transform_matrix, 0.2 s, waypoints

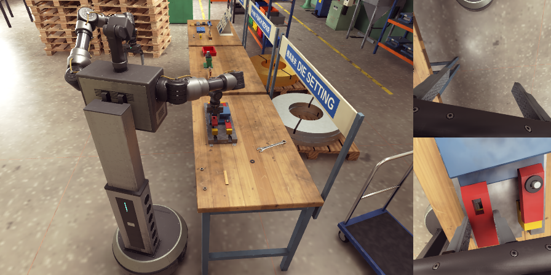R 518 -355 118, 0 -1 -100, 30 -95 1, 38. L 591 231 446, 0 0 -100, 0 100 0, 110. Base. Camera -960 -649 1163, 76 18 -62, 24 -97 1
right matrix: 0.954 0.300 -0.004 0.518 0.300 -0.954 -0.006 -0.355 -0.005 0.005 -1.000 0.118; gripper: 0.038
left matrix: -1.000 0.000 -0.001 0.591 0.000 1.000 0.000 0.231 0.001 0.000 -1.000 0.446; gripper: 0.110
base: 0.000 0.000 0.000

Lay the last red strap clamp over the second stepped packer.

right matrix: 0.952 0.307 -0.001 0.519 0.307 -0.952 -0.002 -0.353 -0.002 0.002 -1.000 0.116; gripper: 0.028
left matrix: -1.000 0.001 0.000 0.590 0.001 1.000 0.000 0.230 0.000 0.000 -1.000 0.446
base: 0.000 0.000 0.001
